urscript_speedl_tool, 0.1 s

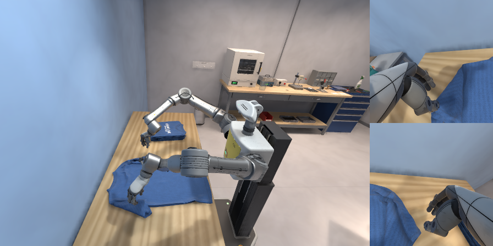R -251 841 1056, 3 100 -6, -73 6 68, 23, tips 15 31 134, 25 70 135, 7 71 135, -11 71 132. L -207 842 600, 1 100 7, 60 -6 80, 33, tips 14 -26 134, 24 -75 135, 7 -76 135, -11 -76 131. Base. Camera 963, 4 50 86, 100 -7 0

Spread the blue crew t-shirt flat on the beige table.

speedl(in_tool([0.001, -0.023, 0.064, -0.14, -0.02, 0.59]), a=5) # right
rq_move(198) # right
set_thumb([0.000, 0.000, 0.000]) # right
set_index([0.000, 0.000, 0.000]) # right
set_middle([0.000, 0.000, 0.000]) # right
set_ring([0.000, 0.000, 0.000]) # right
speedl(in_tool([-0.001, 0.041, 0.061, 0.21, -0.05, -0.65]), a=5) # left
rq_move(173) # left
set_thumb([0.000, 0.000, 0.000]) # left
set_index([0.000, 0.000, 0.000]) # left
set_middle([0.000, 0.000, 0.000]) # left
set_ring([0.000, 0.000, 0.000]) # left
set_base([0.000, 0.000, 0.00])
